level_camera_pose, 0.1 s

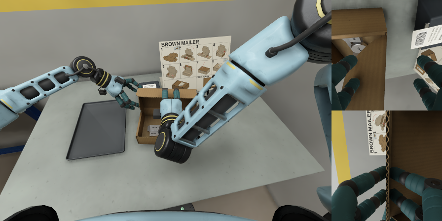R 17 335 335, 0 21 98, 0 98 -21, 0, tips 19 -4 130, 19 10 127, -19 9 131, -19 -4 129. L -134 419 402, 65 75 12, 0 -16 99, 79, tips 19 48 131, 19 -47 131, -19 -48 131, -19 48 131. Base. Head 0 52. Camera 1435, 0 79 61, 100 0 0
R504584334500521598500598479000t500500500i500500500m500500500r500500500 L466605351565575512500484599079t500500500i500500500m500500500r500500500 B500500500 E500500

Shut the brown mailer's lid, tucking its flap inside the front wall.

R504589331500521598500598479000t500514492i500489495m500476486r500519488 L467605350565575515500481598080t500500499m500499500
